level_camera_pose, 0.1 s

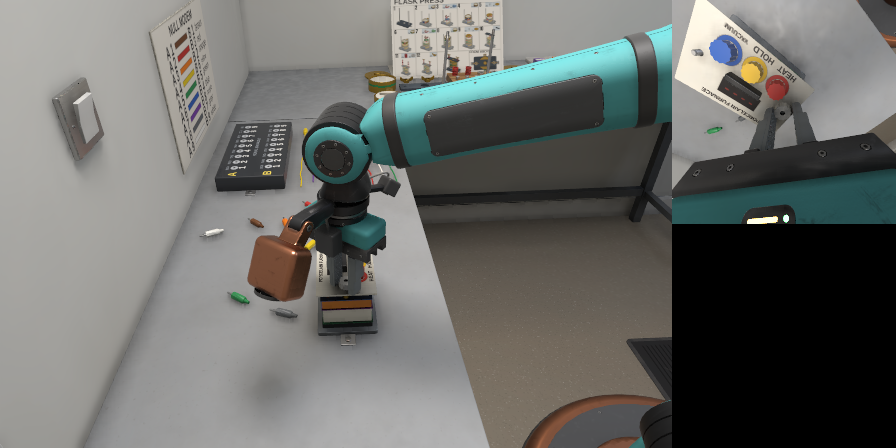R -3 471 547, -1 100 0, 78 1 -62, 24. Base. Camera 1372, -2 56 83, 100 4 0
R499618387499600500578501438024 B500500500

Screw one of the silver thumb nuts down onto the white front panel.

R500618388500600500578500438023
